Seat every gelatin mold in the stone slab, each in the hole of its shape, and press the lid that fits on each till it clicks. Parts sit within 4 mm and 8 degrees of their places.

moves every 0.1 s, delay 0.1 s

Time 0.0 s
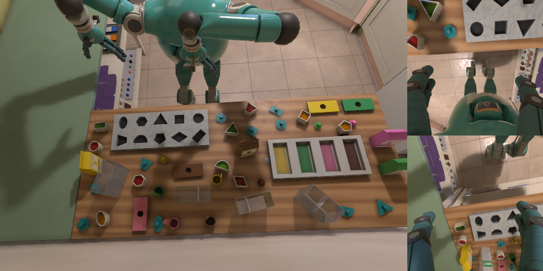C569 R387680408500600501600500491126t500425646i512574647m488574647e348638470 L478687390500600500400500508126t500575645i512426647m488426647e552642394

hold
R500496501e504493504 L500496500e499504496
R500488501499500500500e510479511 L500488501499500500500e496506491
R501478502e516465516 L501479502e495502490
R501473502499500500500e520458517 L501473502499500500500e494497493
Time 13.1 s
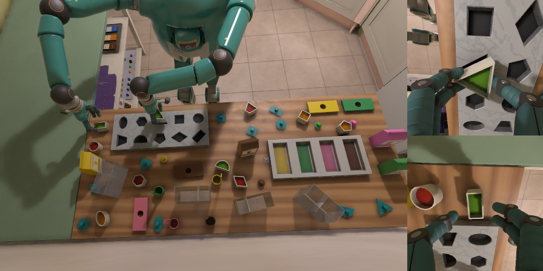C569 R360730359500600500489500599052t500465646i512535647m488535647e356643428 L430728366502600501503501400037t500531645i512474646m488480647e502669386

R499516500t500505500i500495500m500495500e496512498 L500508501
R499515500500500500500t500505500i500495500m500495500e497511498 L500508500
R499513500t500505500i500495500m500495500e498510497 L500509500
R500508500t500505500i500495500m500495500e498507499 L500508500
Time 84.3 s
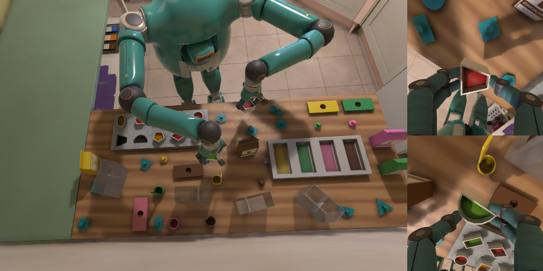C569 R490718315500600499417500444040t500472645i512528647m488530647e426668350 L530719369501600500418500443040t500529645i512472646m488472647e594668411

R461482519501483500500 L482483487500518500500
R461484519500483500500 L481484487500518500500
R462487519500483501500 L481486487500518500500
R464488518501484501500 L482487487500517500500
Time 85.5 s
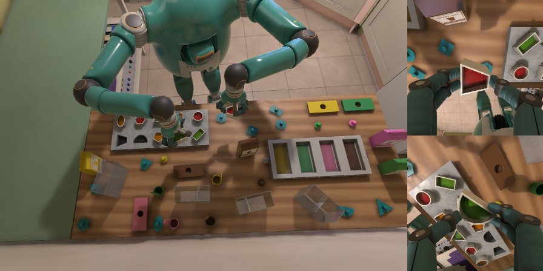C569 R458706329500600500454500411040t500472645i512528647m488530647e390662355 L512705356501600500400501502040t500529645i512472646m488472647e575662395

hold
L500500500500500500500
hold
hold
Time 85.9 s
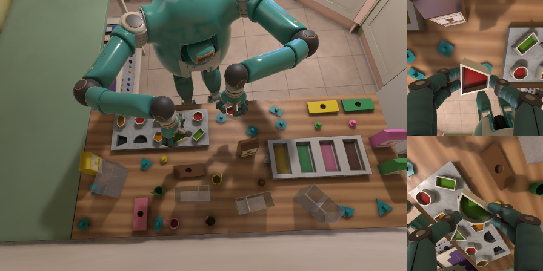C569 R458706329500600500454500411040t500472645i512528647m488530647e390662355 L512705356500600499400500502040t500529645i512472646m488472647e575662395

B501500496
B503500487
B506499476
B509498466
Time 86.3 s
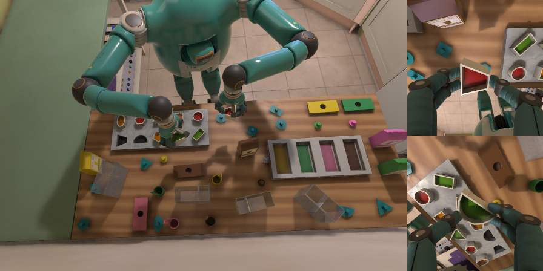C569 R455706329500600500452500413040t500472645i512528647m488530647e388662356 L510705354500600499400500505040t500529645i512472646m488472647e574662393

B511497457
B513497449
B515496442
B517496436
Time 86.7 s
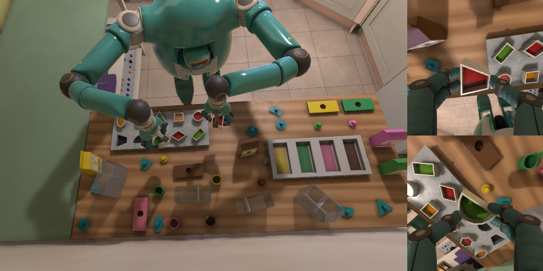C569 R438706327500600500440500420040t500472645i512528647m488530647e376662362 L495705345500600499402500518040t500529645i512472646m488472647e565662376

B518495430
B519495425
B520494421
B521494419
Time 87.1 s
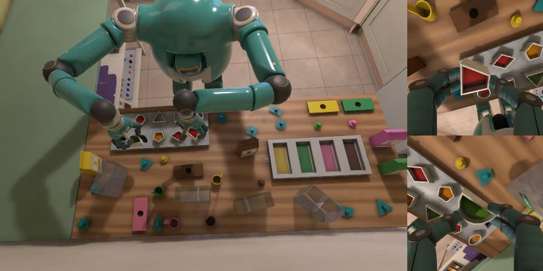C569 R410706329500600500424500434040t500472645i512528647m488530647e358662376 L470705334500600499408500539040t500529645i512472646m488472647e546662351

B521494419
B520494420
B520494421
B519495423
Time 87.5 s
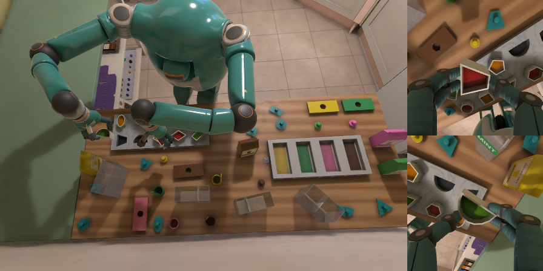C569 R380706339500600500411500455040t500472645i512528647m488530647e340662396 L439705329500600500420500560040t500529645i512472646m488472647e517662327

B518495427
B517495433
B516496440
B514497446
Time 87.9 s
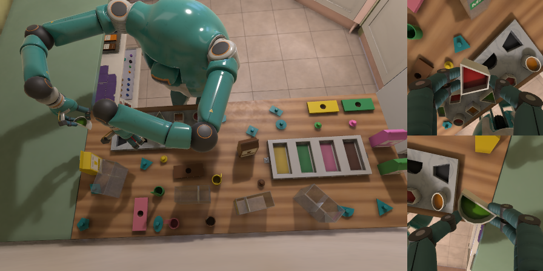C569 R356706353500600500403500475040t500472645i512528647m488530647e330662418 L412705331500600499434500576040t500529645i512472646m488472647e486662312

B511497454
B509498463
B507498472
B505499482
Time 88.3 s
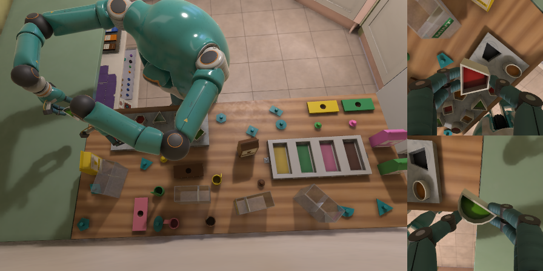C569 R342706365500600500401500488040t500472645i512528647m488530647e325662435 L394705335500600499446501584040t500529645i512472646m488472647e462662305

B502500492
hold
hold
hold
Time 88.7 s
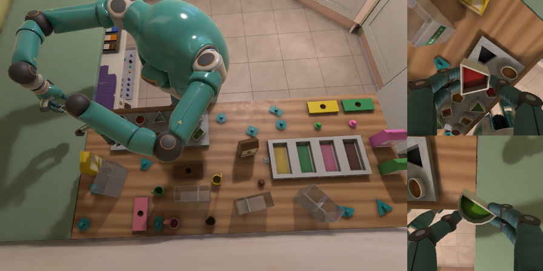C569 R341706366500600500401500490040t500472645i512528647m488530647e325662437 L393705335500600499447500585040t500529645i512472646m488472647e460662305

hold
L499500500500502500500
L500500500500504500500
L500501501500507500500
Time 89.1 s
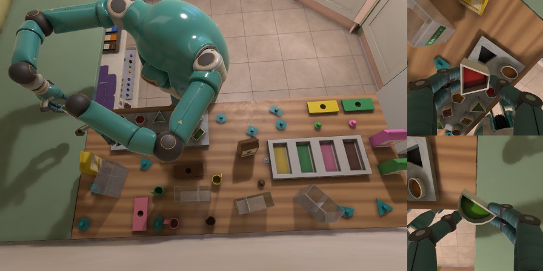C569 R341706366500600500401500490040t500472645i512528647m488530647e325662437 L393705335500600499448500586040t500529645i512472646m488472647e460662305

L499502501500510500500
L499503501500514500500
L499503501500517500500
L499503502500518500500
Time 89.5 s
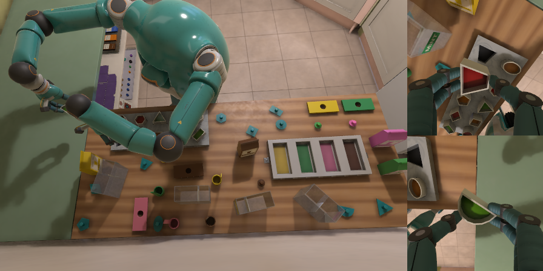C569 R341706366500600500401500490040t500472645i512528647m488530647e325662437 L393706336500600499464501593040t500529645i512472646m488472647e460663305

L498503502500519500500
L498503501500519500500
L498503501500519500500
L499503501500519500500
